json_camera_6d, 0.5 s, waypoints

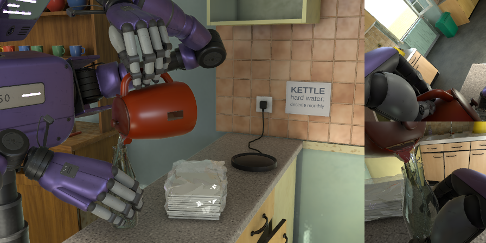R -172 220 1121, 43 57 70, 85 0 -53, 72, tips 27 30 218, 36 127 220, 8 129 220, -22 122 213, -48 125 191. L -121 -116 1077, 21 97 7, -43 3 90, 0, tips 27 -71 215, 37 -92 220, 8 -87 216, -21 -88 213, -48 -95 191. Camera 552, -2 -97 -23
{"right": {"position": [-0.172, 0.220, 1.121], "rotation": [0.302, -0.823, 0.480, 0.849, 0.004, -0.528], "gripper": 0.072, "thumb": [0.027, 0.030, 0.218], "index": [0.036, 0.127, 0.220], "middle": [0.008, 0.129, 0.220], "ring": [-0.022, 0.122, 0.213], "little": [-0.048, 0.125, 0.191]}, "left": {"position": [-0.121, -0.116, 1.077], "rotation": [-0.876, 0.221, -0.429, -0.433, 0.031, 0.901], "gripper": 0.000, "thumb": [0.027, -0.071, 0.215], "index": [0.037, -0.092, 0.220], "middle": [0.008, -0.087, 0.216], "ring": [-0.021, -0.088, 0.213], "little": [-0.048, -0.095, 0.191]}}

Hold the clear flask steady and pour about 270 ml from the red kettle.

{"right": {"position": [-0.172, 0.220, 1.121], "rotation": [0.302, -0.824, 0.479, 0.849, 0.005, -0.528], "gripper": 0.057, "thumb": [0.028, 0.044, 0.216], "index": [0.036, 0.118, 0.218], "middle": [0.007, 0.123, 0.218], "ring": [-0.022, 0.122, 0.213], "little": [-0.048, 0.125, 0.191]}, "left": {"position": [-0.124, -0.120, 1.075], "rotation": [-0.874, 0.256, -0.413, -0.423, 0.020, 0.906], "gripper": 0.000, "thumb": [0.027, -0.098, 0.205], "index": [0.035, -0.073, 0.213], "middle": [0.008, -0.086, 0.215], "ring": [-0.020, -0.081, 0.209], "little": [-0.048, -0.095, 0.191]}}
